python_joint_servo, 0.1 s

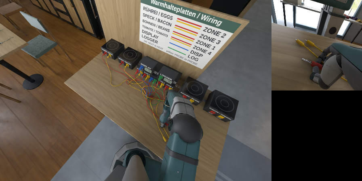R joints -90 68 72 85 -141, 90 432 796, 38 -23 -89, -50 -86 1, 1, tips 17 36 105, 19 60 107, 6 44 64. Torso joints 646. Base. Head 108 62. Camera -80 234 1579, -15 45 -88, 95 31 0
arm.servo_j([-1.578, 1.187, 1.259, 1.480, -2.453])
arm.gripper.move(0.001)
arm.move_thumb(0.017, 0.036, 0.105)
arm.move_index(0.019, 0.060, 0.107)
arm.move_middle(0.006, 0.044, 0.064)
torso.move(0.646)
base.move(0.000, 0.000, 0.000)
head.move(1.890, 1.082)

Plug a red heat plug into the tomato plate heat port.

arm.servo_j([-1.581, 1.235, 1.189, 1.541, -2.347])
arm.gripper.move(0.000)
arm.move_thumb(0.017, 0.040, 0.104)
arm.move_index(0.019, 0.055, 0.105)
arm.move_middle(0.006, 0.044, 0.063)
